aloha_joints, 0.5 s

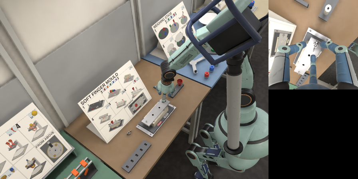R joints -27 2 128 -22 35 -132, 335 142 114, 16 -6 -98, -98 5 -17, 46, tips 0 -31 146, 27 15 147, -27 15 147. Torso joints 161. Base. Camera -185 866 1146, 50 -47 -73, -77 -63 -12
[-0.478, 0.043, 2.235, -0.388, 0.605, -2.312, 0.32, 0.000, -0.031, 0.146, 0.027, 0.015, 0.147, -0.027, 0.015, 0.147, 0.161, 0.000, 0.000, 0.000]

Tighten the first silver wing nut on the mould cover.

[-0.392, 0.087, 2.148, -0.107, 0.726, -2.255, 0.32, 0.000, -0.031, 0.146, 0.027, 0.016, 0.147, -0.027, 0.015, 0.147, 0.161, 0.000, 0.000, 0.000]
